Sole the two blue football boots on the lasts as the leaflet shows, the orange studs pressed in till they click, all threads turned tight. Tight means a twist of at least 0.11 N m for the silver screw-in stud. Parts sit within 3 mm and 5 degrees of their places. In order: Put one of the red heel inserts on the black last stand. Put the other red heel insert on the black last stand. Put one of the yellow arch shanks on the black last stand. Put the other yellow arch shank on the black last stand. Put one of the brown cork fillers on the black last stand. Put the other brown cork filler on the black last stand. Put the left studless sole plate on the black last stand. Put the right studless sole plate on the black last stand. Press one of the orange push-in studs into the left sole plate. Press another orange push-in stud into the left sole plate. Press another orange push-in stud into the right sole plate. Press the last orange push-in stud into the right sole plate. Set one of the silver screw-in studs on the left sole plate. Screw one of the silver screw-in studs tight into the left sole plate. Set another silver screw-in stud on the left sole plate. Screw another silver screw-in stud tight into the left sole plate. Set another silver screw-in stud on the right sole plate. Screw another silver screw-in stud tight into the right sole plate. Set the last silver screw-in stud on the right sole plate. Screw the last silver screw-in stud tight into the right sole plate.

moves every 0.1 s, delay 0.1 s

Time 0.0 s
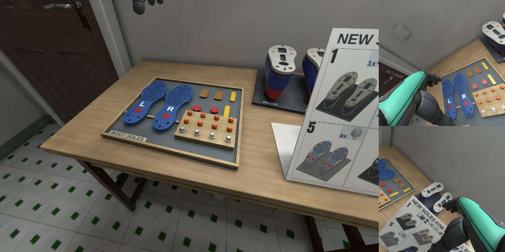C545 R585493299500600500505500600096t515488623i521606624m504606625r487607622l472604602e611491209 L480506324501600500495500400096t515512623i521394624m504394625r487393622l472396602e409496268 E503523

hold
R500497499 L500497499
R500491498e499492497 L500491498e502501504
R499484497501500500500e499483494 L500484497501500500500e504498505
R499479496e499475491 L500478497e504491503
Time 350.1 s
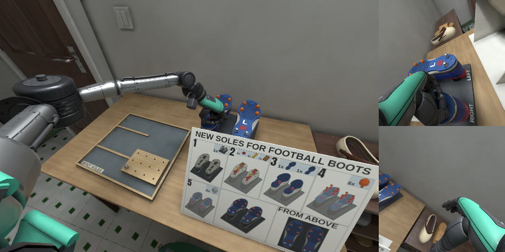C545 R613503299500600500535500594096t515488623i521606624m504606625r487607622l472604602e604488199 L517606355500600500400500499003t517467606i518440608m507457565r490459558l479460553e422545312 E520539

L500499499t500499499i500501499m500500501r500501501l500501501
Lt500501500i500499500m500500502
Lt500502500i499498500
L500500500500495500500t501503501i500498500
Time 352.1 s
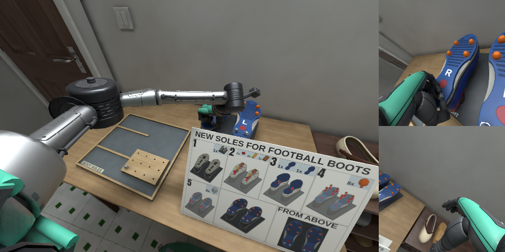C545 R613503299500600500535500594096t515488623i521606624m504606625r487607622l472604602e604488199 L516606355501600500547500412008t517470606i518436608m506457574r490460566l478461560e443549315 E520539

Lt500498500i501505500
Lt500497500i500503500
Lt500497500i500500499
L500500499500510500500t501498499i501504498r500500499l501500499
L500501500500532500500t501495497i502509496m500500497r500500497l501500497e472492500
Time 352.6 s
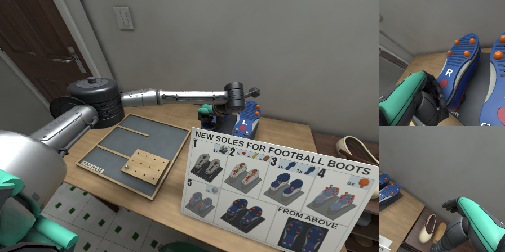C545 R613503299500600500535500594096t515488623i521606624m504606625r487607622l472604602e604488199 L516606354501600500546500411004t517467607i518439608m506457574r490460566l478461560e444549315 E520539

L499500501500548500500t501492495i502513494
L500500500500554500500i502511494m501500497r500500497
L500500499500555499500t501490495i502512494m501500497r500500497l501500498e459492492
L500500499500554499500m500500497l501499498
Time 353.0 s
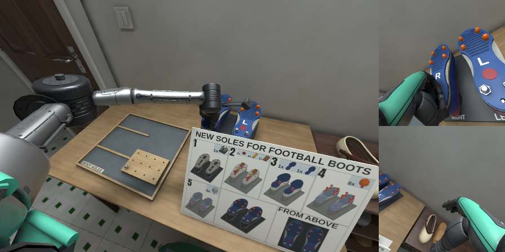C545 R613503299500600500535500594096t515488623i521606624m504606625r487607622l472604602e604488199 L516606355500600500478500402003t518467606i519441608m506457571r490460563l479460557e429546314 E520539

L501500498500551499500m500500497r500500497l501500498e476491493
L500500498500546499500t501490495m500500497r500500497l500500498
L500500498500542499500
L500500499500539500500m500500497r500499497l500500498
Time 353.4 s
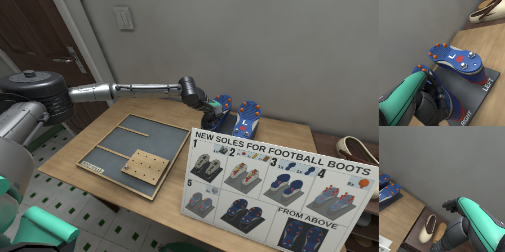C545 R613503299500600500535500594096t515488623i521606624m504606625r487607622l472604602e604488198 L516606355500600500419500441003t518467606i519440608m507457567r490460560l479460554e419542311 E520539

L500500499500538500500
L501500499500538499500
L501500499499531499500m500499498r500499499l500499499
L500500499500521499500
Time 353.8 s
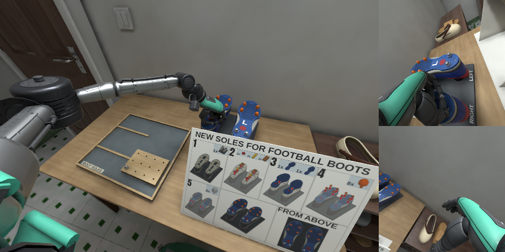C545 R613503299500600500535500594096t515488623i521606624m504606625r487607622l472604602e604488199 L517606355501600500400501493003t518467606i519441609m507457564r490459558l479460552e421545312 E520539

L500500499500511500500t501495498i501506497m500499500
Lt500501500i500501500m500501501r500501500l500501501
Li500499500
Lt500502500i500498500
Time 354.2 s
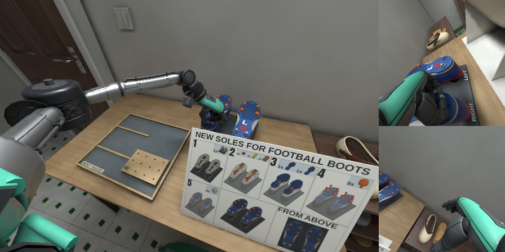C545 R613503299500600500535500594096t515488623i521606624m504606625r487607622l472604602e604488199 L517606355501600500400501507004t518468606i519441609m507456564r490459557l478460552e424548313 E520539

L500500499500489500500t500503501i500497500
L499500500500473501500t500504501i499496500
L499500500500463501500t500507501i499491499m500500504r500500503l501500502
L499500499500460500500t500504499i498491499m500500506r500501504l501501504
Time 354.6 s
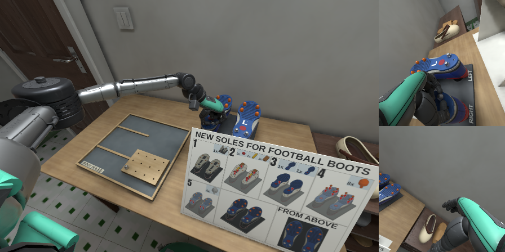C545 R613503299500600500535500594096t515488623i521606624m504606625r487607622l472604602e604489199 L516606355500600500402500481009t517471607i518437608m507457564r490460557l478460553e421546312 E520539

L500500499500460500500t500502499i498493499m500500506r500500507l501500503
L500500499500459500500i499499500m500499506r500499504l500500502
L500499500501455500500t500499500i500501501r500499503l500500502
L500500500501451500500i500503501m500499503r500500502
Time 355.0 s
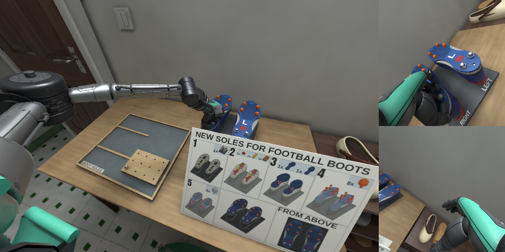C545 R613503299500600500535500594096t515488623i521606624m504606625r487607622l472604602e604488199 L516606355500600499430500429016t517474606i517430607m507457572r490460564l479461556e418543311 E520539

L500500500500448500500l500500502
L500500500500445501500l500500502e538507509
L500500500500444501500
L500500500500446502500t500499500i500502500
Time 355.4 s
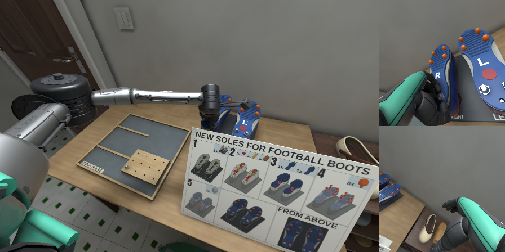C545 R613503299500600500535500594096t515488623i521606624m504606625r487607622l472604602e604488199 L516606355502600500500500400014t517473607i517433608m507456574r490460565l478461559e429546314 E520539

L500500499499461502500t500496500i501505500e537506502
L500500498499479501500t500496500i501505500
L499500499500491501500t500496500i501505500
L499500499i500505500
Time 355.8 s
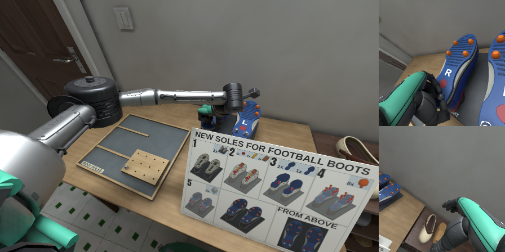C545 R613503299500600500535500594096t515488623i521606624m504606625r487607622l472604602e604488199 L516606355502600500546499411009t517470607i518437608m507456574r490460565l478461559e443548315 E520539

Lt500498500i500505500
Lt500498500i500500499
L500500499500502500500t500497500i500499500
L500500499500520500500t500496497i501506497
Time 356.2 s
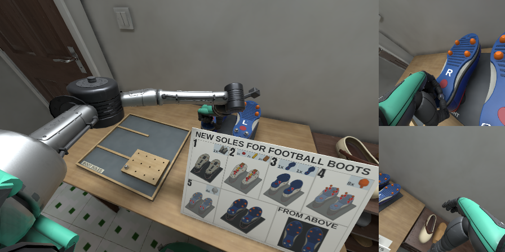C545 R613503299500600500535500594096t515488623i521606624m504606625r487607622l472604602e604488199 L516606354501600500547500412005t517468607i518439608m507456574r490460565l478461559e444548315 E520539

L500500500500541500500t502490494i503514493m500500497r500499498l501500498e464492499
L500500501500552500500t502483490i504521488r500500497
L500500500500555500500t502481489i504521487m500500497l501499497
L501500499500555500500t502480488m500500497r500500497e461492491
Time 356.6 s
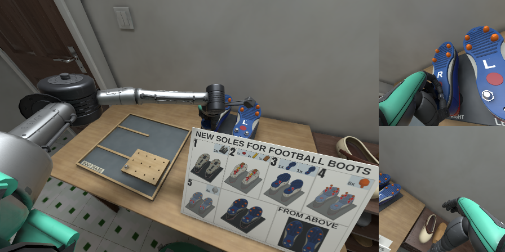C545 R613503299500600500535500594096t515488623i521606624m504606625r487607622l472604602e604488199 L516606355500600500489500401004t518467606i520440608m507456571r491460563l479461558e432546315 E520539

L501501499499553499500i504521486m500500497r500500497l500500498
L500501498499548499500m500500497l500500498e481490495
L500501498500542499500m500500497r500500497l500500498
L501501498500539500500
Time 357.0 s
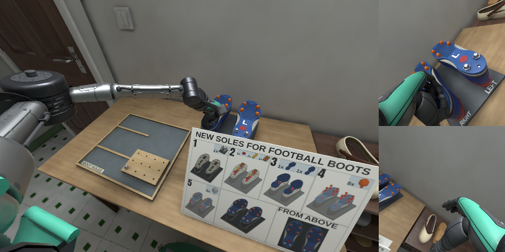C545 R613503299500600500535500594096t515488623i521606624m504606625r487607622l472604602e604488199 L516606355500600500425500434004t520467607i518440609m507456568r491460560l479460555e419542311 E520539

L501501498500539500500m500500497r499499497l500499498
L502501497500540499500
L501501497499535499500
L500501498499526500500t496480487i505522485m500499498r500499499l500499498
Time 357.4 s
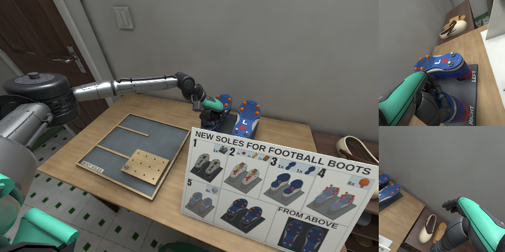C545 R613503299500600500535500594096t515488623i521606624m504606625r487607622l472604602e604488199 L517606355501600501401501484004t523467607i518440609m507456565r490459558l478459553e420544312 E520539

L500501499500517500500t496482489i505520486r500499499
L499501502500510500500t496484490i505520486
Lt495484490r500499499
L498500502t495482489i505521485
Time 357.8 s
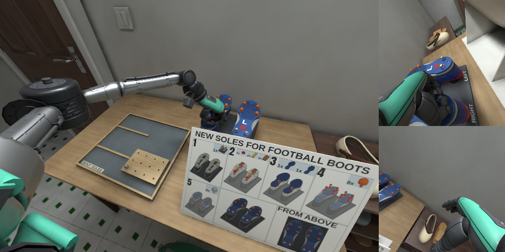C545 R613503299500600500535500594096t515488623i521606624m504606625r487607622l472604602e604488199 L517606355501600500400501507000t523463605i518443608m507455563r490458557l478458551e424547313 E520539

L498501502i505521484r500498499
hold
Lt497484489i505521484
Lt497492496i502511494r500501500
Lt500501500i500501500
Li500499500
Lt500502500i500498500
Lt500503501i500498500
